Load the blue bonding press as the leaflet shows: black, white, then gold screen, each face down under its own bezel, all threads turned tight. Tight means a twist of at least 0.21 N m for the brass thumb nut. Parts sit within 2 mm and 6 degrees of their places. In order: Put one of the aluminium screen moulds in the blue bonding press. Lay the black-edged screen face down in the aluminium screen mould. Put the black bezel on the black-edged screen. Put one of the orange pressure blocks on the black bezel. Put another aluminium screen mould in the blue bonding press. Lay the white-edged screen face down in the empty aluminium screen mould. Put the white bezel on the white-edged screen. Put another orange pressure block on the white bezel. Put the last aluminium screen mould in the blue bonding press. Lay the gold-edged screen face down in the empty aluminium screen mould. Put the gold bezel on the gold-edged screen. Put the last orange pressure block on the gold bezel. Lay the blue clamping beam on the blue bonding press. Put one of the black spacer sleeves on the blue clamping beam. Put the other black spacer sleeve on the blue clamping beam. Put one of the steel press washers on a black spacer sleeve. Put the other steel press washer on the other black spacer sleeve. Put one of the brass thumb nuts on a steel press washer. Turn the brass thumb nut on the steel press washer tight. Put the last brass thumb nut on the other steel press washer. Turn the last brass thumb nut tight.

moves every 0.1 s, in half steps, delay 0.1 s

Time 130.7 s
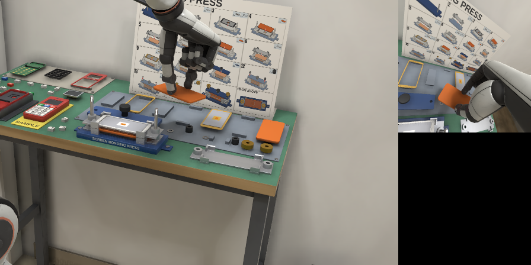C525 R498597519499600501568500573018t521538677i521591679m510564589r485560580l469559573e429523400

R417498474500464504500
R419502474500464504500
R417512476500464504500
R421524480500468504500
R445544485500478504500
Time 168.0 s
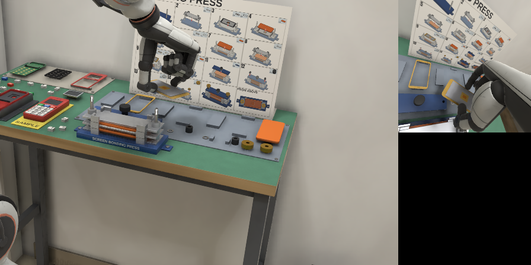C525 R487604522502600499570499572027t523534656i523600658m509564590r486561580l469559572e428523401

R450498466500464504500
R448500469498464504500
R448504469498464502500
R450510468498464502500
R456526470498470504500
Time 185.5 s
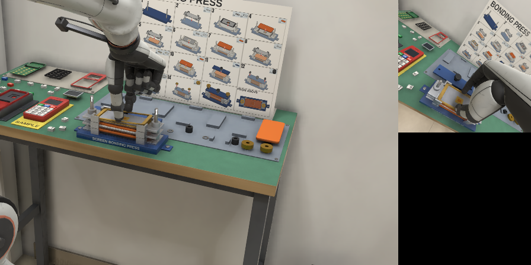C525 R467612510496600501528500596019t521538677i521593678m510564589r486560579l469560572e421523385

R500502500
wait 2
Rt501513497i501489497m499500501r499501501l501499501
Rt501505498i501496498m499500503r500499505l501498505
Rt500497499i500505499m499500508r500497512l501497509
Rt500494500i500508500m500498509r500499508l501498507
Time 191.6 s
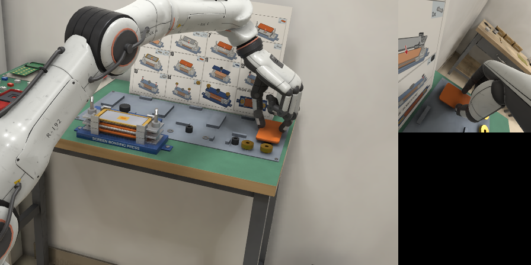C525 R558623530500600499596500472017t521539677i521593679m509561606r486557594l470555585e464555450

Rt501511497i502489497m500500497r500500497l500501498
Rt501517496i502482495m500499495r500500496l501500496
R498504498t502520495i503480494r500500496l501501496
Rm500500495r500500496l501501496
Rm500500495r500500496l501501496
Rr500500496
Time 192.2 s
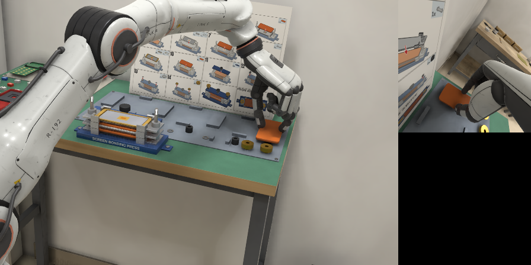C525 R558623530500600499596500472017t521539677i522592679m509561600r486557589l470557580e464555450

Rm500500496r500501496l500501497
Rm500500496r499501496l500500497
Rm500500496r499501496l500501497
Rm500501496r499501496l500501497
R498502498
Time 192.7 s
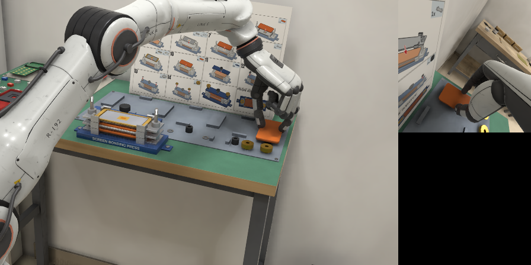C525 R558623530500600499596500472017t521539677i522592679m509561593r486558583l470558575e464555450

R498500498m500502498r500502498l500501498
R498496498
R498484498m500501498r500502499
R498470498500498500500
R494452496500492500500
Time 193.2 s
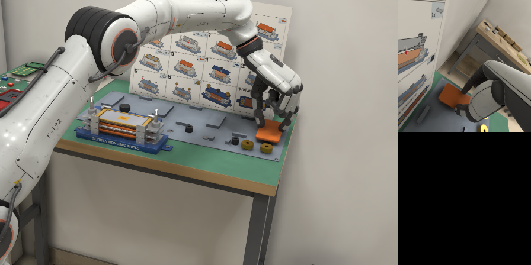C525 R557622530499600499596500472018t521538677i522592679m509563590r486560580l469559572e464555450

R488440495500484500500
R474430491502474500500
R457432488502468502500
R443438485502464502500
R433450483502462500500
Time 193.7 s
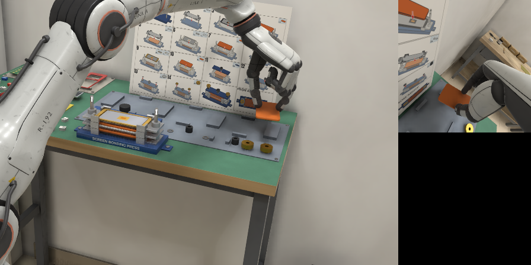C525 R554609529499600499599501487018t521538677i522592679m510564589r486560580l469559572e459546442

R425462482502462500500
R421472480502462502500
R423482480502462502500
R421486478502462502500
R419492478500464502500
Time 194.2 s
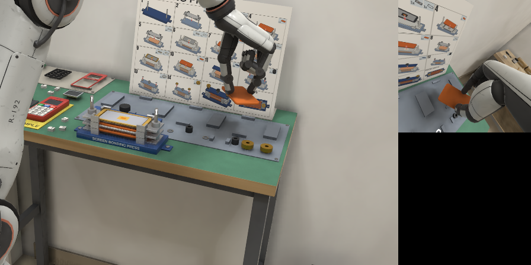C525 R532598525499600500597501526018t521538677i522592679m510564589r486560580l469559572e445531424

R419494478500464502500
R417498480502462504500
R419498480502462504500
R419498480500462502500
R419498480500462502500
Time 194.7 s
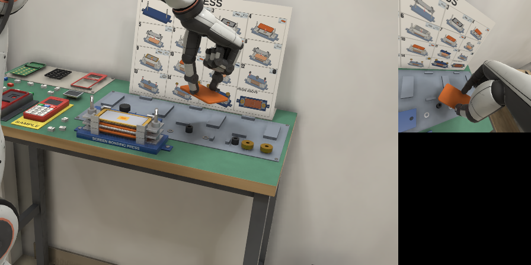C525 R510597520499600500581501558018t521538677i522592679m510564589r486560580l469559572e433524407

R419498478502462504500
R419498478502462504500
R419498480500462504500
R419500482500462504500
R419502480500462504500
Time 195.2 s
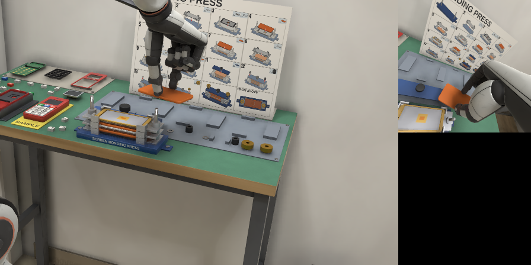C525 R488597514498600500555500583018t521538677i522592679m510564589r486560580l469559572e424523393

R421506480500464504500
R431524483500472504500
R445544489500482504500
R470550494500490504500
R490544497
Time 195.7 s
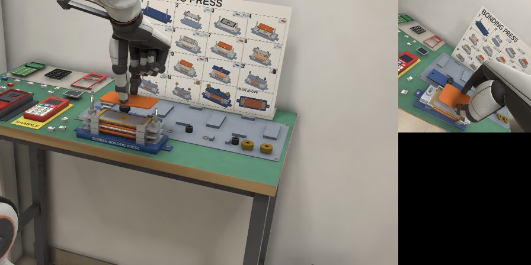C525 R470601510498600500531500595018t521538677i522592679m510564589r486560580l469559572e420524384

R502528498
R502510500
hold
hold
hold
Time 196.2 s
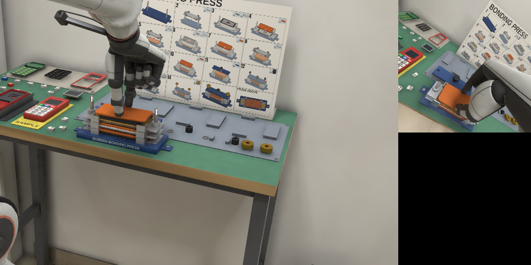C525 R467609510496600500528501596018t521538677i522592679m510564589r486560580l469559572e421524385

R500502500498502500500
R498502502498504500500
R498502500
R500502498500502500500
R502504498
R500506500
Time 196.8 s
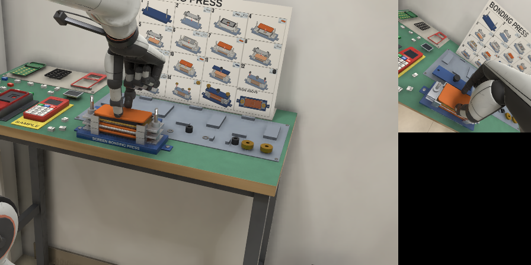C525 R467610510496600500530502595018t521538677i522592679m510564589r486560580l469559572e421524385

R500508500
R500506498
R502504498
hold
R500502500
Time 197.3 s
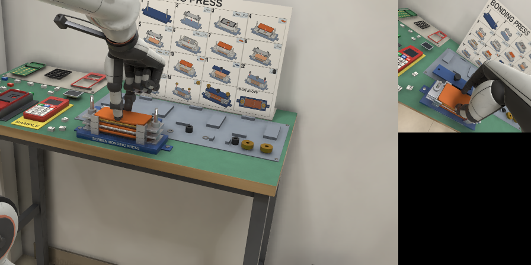C525 R467611510496600499530502595018t521538677i522592679m510564589r486560580l469559572e421524386

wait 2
Rr499501500
Rt501514496i501488496m500500503r500499502l501499502
Rt500503498i500500498m499498510r500498505l501498507
Rt500495499i499508499m499499514r500497511l501497510
Rt500493500i499509500m500499511r500498507l501498509
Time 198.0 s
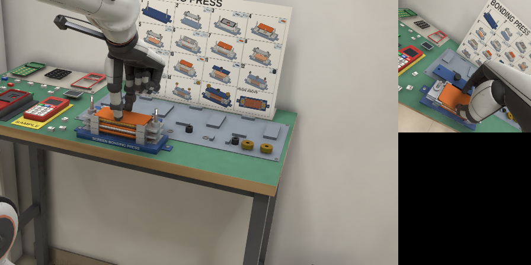C525 R467612510496600500530502595018t521538677i522593678m509563593r486559582l469558575e421524386

Ri499508501m500500507
Ri500502500m500500503r500500503l500500503
Rt500499500m500500502
Ri500499500r500500503
R500492498500500498500r500500502
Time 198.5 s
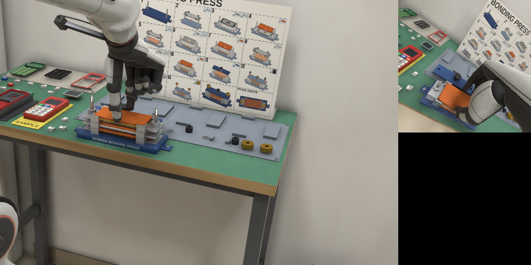C525 R467612510496600499530502595029t521532677i521602678m509561605r486557592l469556584e421523386

R500484498
R500476500500500496500
R500474500500500494500
R498480498
R498492498498500498500
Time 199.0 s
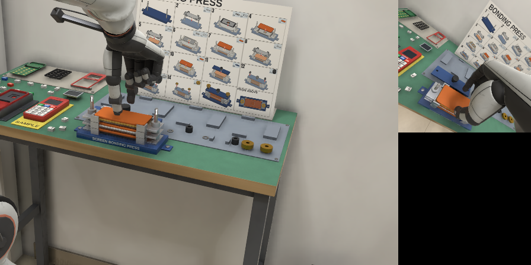C525 R467608510499600499530501595029t521532677i521602678m509561605r486557593l469556585e421524384

R500500500
hold
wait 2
Rt500499500i500502500m500501501
Rt500489502i501510502m499502516
Rt500472503i504528503m497514545
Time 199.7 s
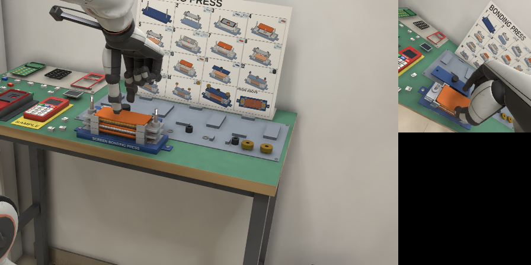C525 R467607510500600498530501595030t521531677i521603678m509562606r486557593l469556585e421524384

Rt501465501i509539500m496559566
Rt501467497i510532497m497573552
Rt500480495i508518496m503561522
Rt500489497m504531502
Rm503517500
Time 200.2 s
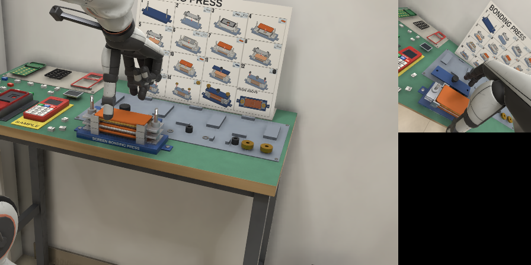C525 R467607510500600498530501595134t521487676i533648677m507637678r486557594l469556585e421524384

hold
Rt500509501i500497501m500493500
R500498500t500512502i500491501m500489500
R500498504t500513501i500488501m500489500
R500498506t500512500i500489500m500490500
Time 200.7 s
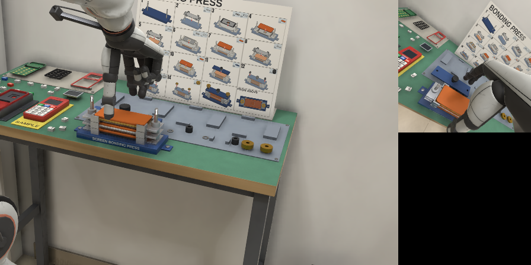C525 R467607510500600498530501595129t522492677i533644678m509640678r486557594l469556585e421524384

R500498508t500511500i500490500m500488500
R499498510t500511500i500490500m500488500
R499500510t500512500i500490500m500488500
R499500512t500511500i500490500m500488500
R499498514502498500500t500510500i500490500m500488500
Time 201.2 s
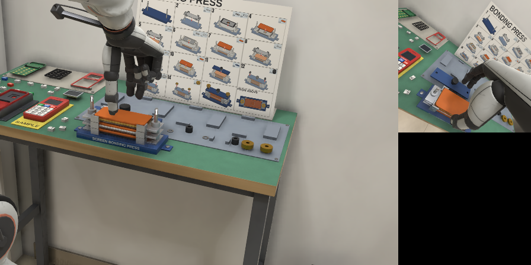C525 R466607513500600498530502595092t522511677i533626678m509622678r486557594l469556585e422523386

R497498518t500509500i500490500m500488500
R497498518t500509500i500489500m500488500
R499500520t500509500i500488500m500488500
R499500522t500509500i500487500m500495500
R497498524t500510500i500488500m500495500
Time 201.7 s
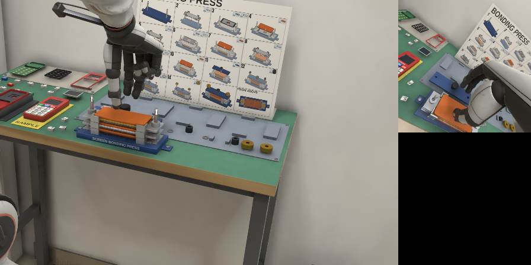C525 R466607518500600499530501596055t522527677i533606679m509601678r486557594l469556585e423523390

R497498524500498500500t500503500i500493500m500496500
R497498526t500504500
R497500526t500502499i500498499
R497500526t500507499i500496499m500497499r500500498l501500498
R497502524t500501500i500499500m501500500r500500501l501500500
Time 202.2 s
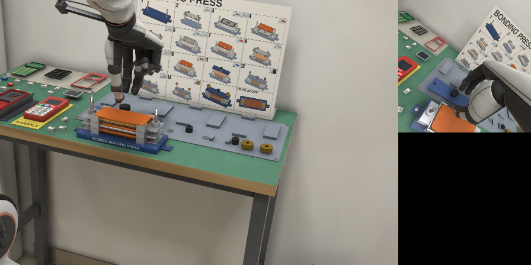C525 R465607525500600498529502596041t522535677i533596678m509596678r486557594l469556585e426523397

R497502522t500500501i500501500m500501500r500500501
R497504520
R499506518502498500500m500501500
R501510514
R500512508
